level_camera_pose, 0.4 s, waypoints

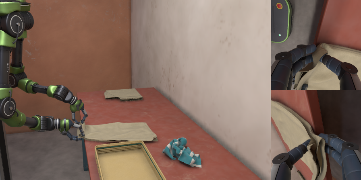R -325 722 1517, 72 66 23, -67 74 -4, 10, tips 0 -13 146, 12 13 147, -12 15 146. L -348 696 1654, 19 98 0, 91 -17 38, 0, tips 0 5 142, 12 -8 145, -12 -8 145. Base. Camera 1539, 0 28 96, 100 0 0
R419680629572566523433574496010t500500500i500500500m500500500 L413674664519598500591483538000t500500500i500500500m500500500 B500500500

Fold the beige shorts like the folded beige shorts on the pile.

R418680629570568522431573495000t500509499i500491499m500493500 Lt500486493i500513494m500514494
